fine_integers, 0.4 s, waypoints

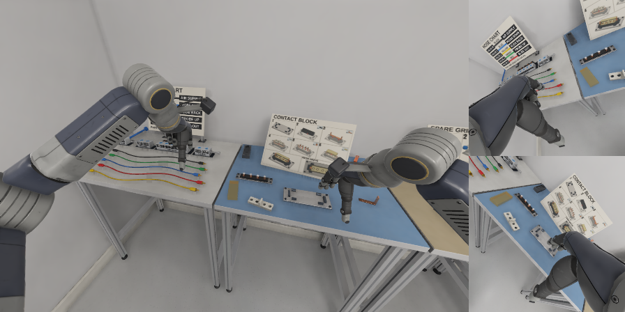R 457 -277 230, 0 0 -100, 100 0 0, 96, tips 15 -12 123, 21 106 124, 4 106 125, -13 107 122, -28 104 102. L 576 129 307, 0 0 -100, -100 0 0, 72, tips 15 12 123, 15 -106 124, 6 -44 74, -10 -40 68, -21 -39 60. Base. Camera 121 -2 574, 86 -2 -51, -3 -100 0
45694,-27679,22973,-22216,-22206,-3,9600,1492,-1202,12307,2112,10562,12425,394,10631,12533,-1256,10666,12164,-2815,10434,10224,57634,12856,30687,22220,-22194,-14,7196,1515,1234,12298,1542,-10551,12379,608,-4373,7414,-1021,-3986,6755,-2114,-3911,5963,0,0,0

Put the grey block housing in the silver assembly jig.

45908,-27747,22823,-22204,-22195,3,9600,1492,-1200,12307,2112,10562,12425,393,10631,12533,-1256,10666,12164,-2815,10434,10224,57850,12808,30584,22222,-22195,-33,7155,1507,1199,12309,1564,-10565,12421,616,-4379,7382,-1023,-3963,6672,-2074,-3907,5922,4026,-1830,-236
